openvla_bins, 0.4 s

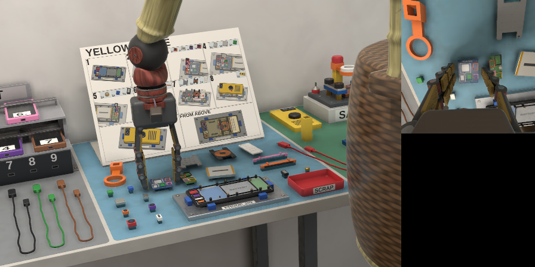R -89 91 1452, 7 94 34, 98 -13 16, 58. Base. Camera 1386, -7 -94 -33

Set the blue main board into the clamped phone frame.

128 128 128 128 128 128 79 128 128 128
